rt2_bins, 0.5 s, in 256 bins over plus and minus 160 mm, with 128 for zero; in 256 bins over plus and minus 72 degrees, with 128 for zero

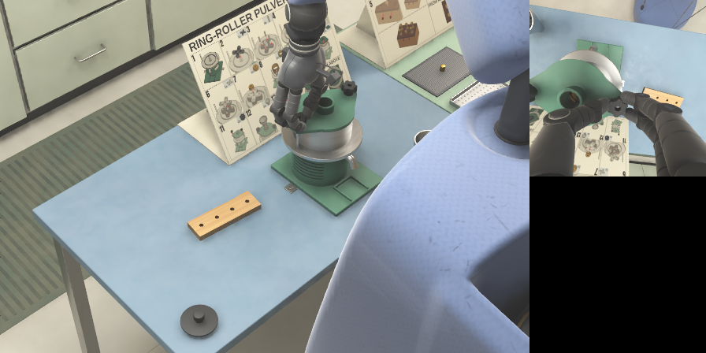R 704 -245 210, 0 0 -100, -22 98 0, 18, tips 0 -23 176, 15 13 177, -15 22 178. Base. Camera -312 582 1360, 57 -41 -71, -58 -82 1

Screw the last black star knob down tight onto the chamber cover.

0 127 130 128 129 128 34 249 128 128 128 128 128 128 128 128 128 128 128 128
